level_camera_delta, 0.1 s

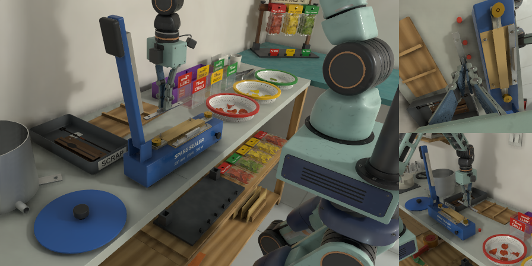R -73 399 883, -1 100 1, 80 1 -60, 5. Base. Camera 1307, 3 49 87, 100 -7 0

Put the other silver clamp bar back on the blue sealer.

R527501476499500499495 B500500500
